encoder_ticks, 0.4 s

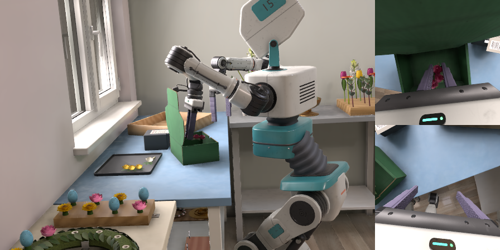R joints 105 38 -88 107 -75 97 -110, 416 -144 122, 0 0 -100, 0 -100 0, 128. L joints 128 27 -119 114 108 -76 125, 417 142 89, 13 16 -98, 75 -66 0, 28. Torso joints 209. Base. Camera -704 1744 543, 56 -80 -20, -82 -56 -7
3243,2483,1042,3270,1189,3148,799,128,3500,2358,690,3342,3273,1182,3466,28,209,0,0,2048

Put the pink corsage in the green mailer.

3243,2483,1042,3270,1190,3148,799,128,3446,2348,652,3357,3203,1235,3502,26,209,0,0,2048
